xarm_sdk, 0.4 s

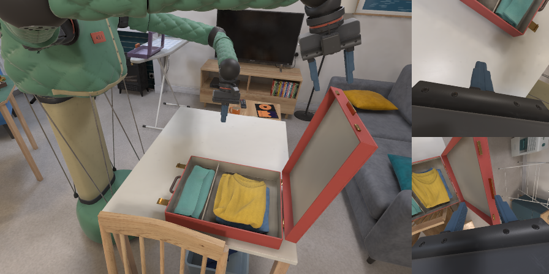R 991 -353 482, 40 0 -92, 92 -2 40, 57. L 707 -63 171, 1 -30 -95, -96 -26 8, 0. Base. Camera 815 -924 668, -17 81 -57, 97 23 3
right.set_servo_cartesian([991.1, -353.0, 482.1, 156.4, -0.4, 88.7])
right.set_gripper_position(443)
left.set_servo_cartesian([706.8, -63.3, 171.0, 175.5, -17.0, -73.5])
left.set_gripper_position(0)
base.move(0.0, 0.0, 0.0)

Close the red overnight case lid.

right.set_servo_cartesian([1030.8, -352.8, 462.2, 156.1, 0.1, 89.4])
left.set_servo_cartesian([713.4, -56.5, 170.7, 176.8, -18.0, -79.6])
